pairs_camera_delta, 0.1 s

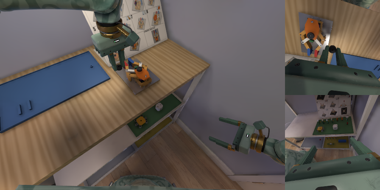R 349 158 546, -64 -16 75, 65 -63 42, 110. L -90 -111 437, -1 57 82, -80 49 -35, 23. Base. Camera 1236, 0 -57 -82

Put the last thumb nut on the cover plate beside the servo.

R: position x=+0 y=+0 z=+0 | L: position x=+56 y=+2 z=+6 rotation rx=+0.5 ry=-0.5 rz=-1.5 grip=-23 | base forward=+0 left=+0 turn_left=+0.0
